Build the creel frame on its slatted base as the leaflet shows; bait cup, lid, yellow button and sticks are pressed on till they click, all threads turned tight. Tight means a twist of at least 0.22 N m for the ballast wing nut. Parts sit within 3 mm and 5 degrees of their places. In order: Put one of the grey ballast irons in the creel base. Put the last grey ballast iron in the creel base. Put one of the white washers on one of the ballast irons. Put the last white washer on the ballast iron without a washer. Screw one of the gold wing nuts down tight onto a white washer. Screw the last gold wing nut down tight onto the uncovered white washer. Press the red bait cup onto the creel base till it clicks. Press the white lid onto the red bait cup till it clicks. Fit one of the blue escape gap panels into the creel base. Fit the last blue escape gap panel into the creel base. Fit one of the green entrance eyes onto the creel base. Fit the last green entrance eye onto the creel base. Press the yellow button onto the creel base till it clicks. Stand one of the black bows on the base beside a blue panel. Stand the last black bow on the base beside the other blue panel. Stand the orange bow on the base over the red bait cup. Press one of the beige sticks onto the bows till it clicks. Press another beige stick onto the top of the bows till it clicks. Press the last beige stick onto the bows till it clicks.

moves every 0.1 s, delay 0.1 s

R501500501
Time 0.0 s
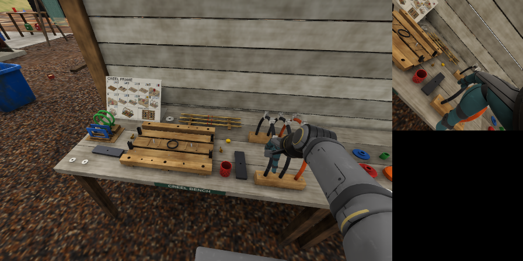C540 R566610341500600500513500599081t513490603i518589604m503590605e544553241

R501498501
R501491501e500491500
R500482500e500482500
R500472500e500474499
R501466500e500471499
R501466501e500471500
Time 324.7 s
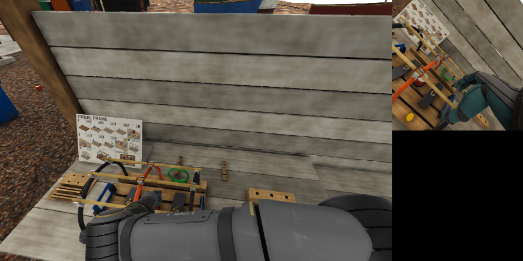C540 R472617298500600500515500599055t513506604i520573605m506573606e547552263

done
